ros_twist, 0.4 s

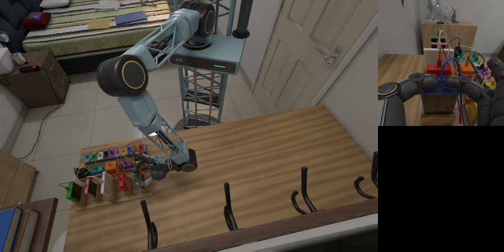R 691 -134 179, 42 -87 -25, -90 -43 0, 5, tips 0 -16 156, 30 95 176, 0 13 158, -30 95 176. Camera 904 253 1016, -54 -21 -81, -31 95 -4

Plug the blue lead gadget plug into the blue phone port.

twist: {linear: {x: 0.000, y: 0.001, z: 0.006}, angular: {x: 0.00, y: 0.00, z: 0.00}}
gripper: {position: 0.000}
thumb: {thumb_x: 0.000, thumb_y: 0.000, thumb_z: 0.000}
index: {index_x: 0.000, index_y: 0.000, index_z: 0.000}
middle: {middle_x: 0.000, middle_y: 0.000, middle_z: 0.000}
ring: {ring_x: 0.000, ring_y: 0.000, ring_z: 0.000}
